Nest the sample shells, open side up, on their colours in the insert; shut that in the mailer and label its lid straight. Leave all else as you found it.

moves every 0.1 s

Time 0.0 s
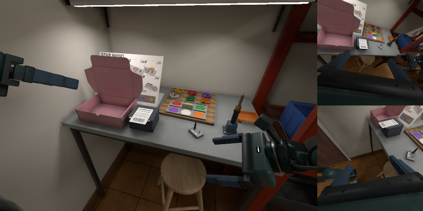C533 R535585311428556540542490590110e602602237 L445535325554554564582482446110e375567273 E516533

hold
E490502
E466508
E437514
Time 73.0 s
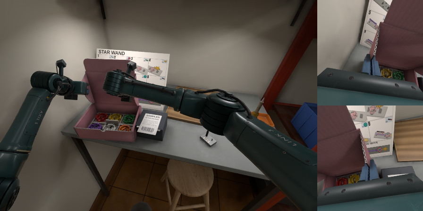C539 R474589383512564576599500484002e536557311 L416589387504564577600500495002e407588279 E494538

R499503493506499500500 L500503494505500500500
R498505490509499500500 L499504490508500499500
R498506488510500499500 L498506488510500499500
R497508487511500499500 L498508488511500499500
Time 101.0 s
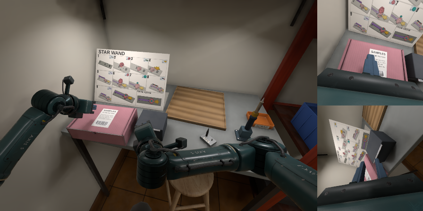C539 R491596337491541591537586465029e568586301 L429598370513567573598500482000e395591266 E494538

hold
L500500500500500500500
hold
L501500501
L506504506
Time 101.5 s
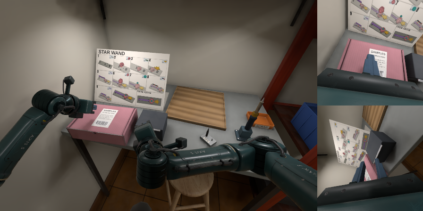C539 R491596337492541591537586465029e568586301 L429598370513567573598500482000e395591266 E494538

L513509512
R501500500 L520514518
L523516521
L519516517
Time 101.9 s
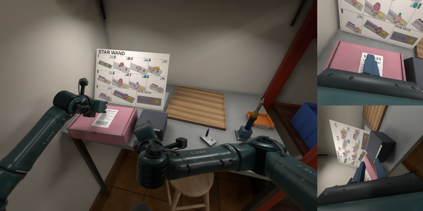C539 R491596337492541591537586464029e568586301 L437604378514567573598500482000e402593272 E494538

L512515511
L505515505
L502514501
L501509499
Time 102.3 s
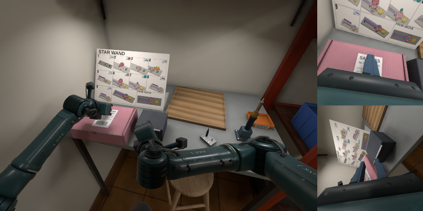C539 R491596337492541591537586465029e568586301 L440609380514566574598500482000e406594273 E494538

L500506498
L498506493
L497506488
L496506484
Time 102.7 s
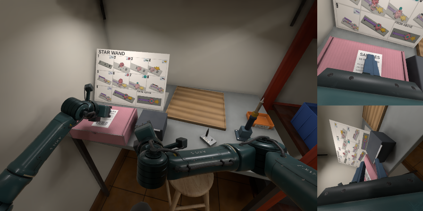C538 R491596337491541591537586465029e568586301 L439609377514566574598500482000e404595271 E494538

L496506484
L496506484
L496506485
L498506490
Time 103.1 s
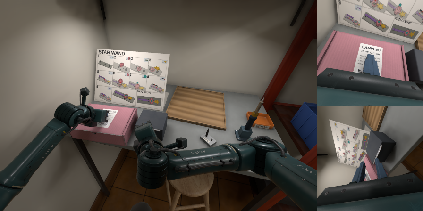C538 R491596337491541591537586465029e568586301 L438609371514566574598500482000e401596266 E494538

hold
hold
L498505493
L497505487
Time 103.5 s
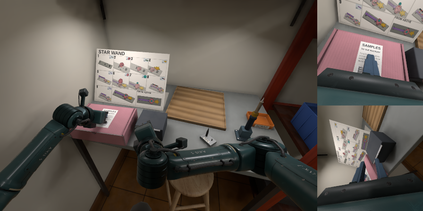C539 R491596337492541591537586465029e568586301 L438609369514566574598500482000e400597265 E494538

L496505484
L496505484
L497504484
L497504486
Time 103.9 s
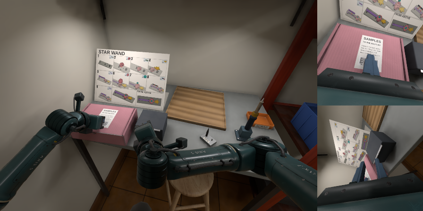C539 R491596337491541591537586465029e568586301 L437610362514566574598500482000e396598259 E494538

L497504491
hold
hold
hold
L499493498
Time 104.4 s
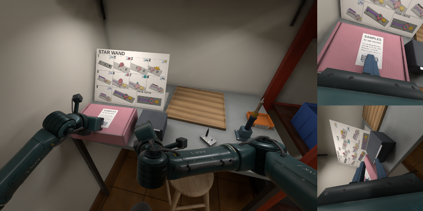C539 R491596337492541591537586465029e568586301 L436610361514566574598500482000e395598258 E494538

L499482497499500500510
L495470499500499500507
L490467500500499500527
L480464504501498500500
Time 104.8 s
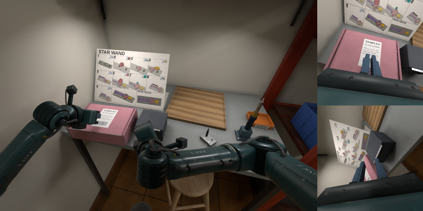C539 R491596337492541591537586465029e568586301 L435601360513567573598500483006e393594260 E494538

L471464508501497500538
L465464510501497500500
L466466510501497500532
L472472508502497499500
